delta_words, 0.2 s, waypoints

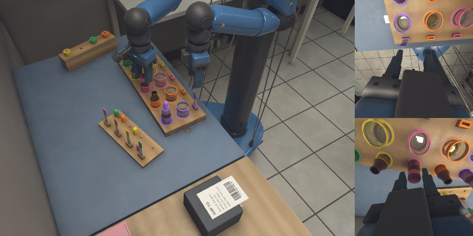R -120 700 765, 0 100 0, 77 0 -64, 39. L 59 648 702, 0 100 0, -24 0 97, 51. Base. Camera 792, 0 77 63, 100 0 0

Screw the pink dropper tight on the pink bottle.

R up 1 away 1 close 25 L right 0 B500500500
